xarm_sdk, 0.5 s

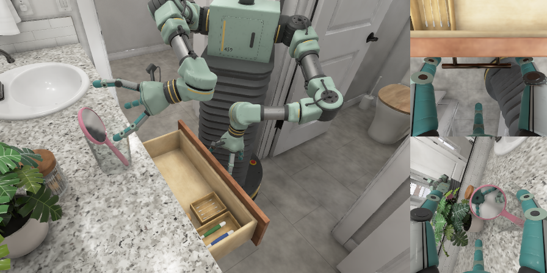R 656 -266 1129, 25 -91 -33, -9 32 -94, 142, tips 0 -79 147, 71 41 146, -71 41 146. L 455 35 785, 13 -13 -98, -27 -96 9, 142, tips 0 81 147, 70 -42 147, -71 -41 147. Camera 1124 70 1516, -73 -14 -67, -22 97 4
right.set_servo_cartesian([656.2, -266.1, 1129.2, -109.4, 0.0, -164.7])
right.set_gripper_position(850)
right.move_thumb(0.0, -79.5, 147.2)
right.move_index(70.9, 41.0, 146.5)
right.move_middle(-71.0, 41.1, 146.5)
left.set_servo_cartesian([455.3, 34.9, 785.0, 174.5, -9.0, -14.7])
left.set_gripper_position(850)
left.move_thumb(0.0, 80.6, 147.1)
left.move_index(70.0, -41.6, 146.8)
left.move_middle(-71.1, -41.0, 146.5)

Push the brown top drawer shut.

right.set_servo_cartesian([654.6, -254.8, 1137.5, -112.7, 0.0, -164.8])
right.move_thumb(0.0, -82.3, 146.6)
right.move_index(70.9, 41.2, 146.7)
right.move_middle(-71.2, 41.1, 146.7)
left.set_servo_cartesian([549.3, -56.8, 772.2, 162.9, -26.8, -10.5])
left.move_thumb(0.0, 83.0, 146.1)
left.move_index(71.1, -41.0, 146.5)
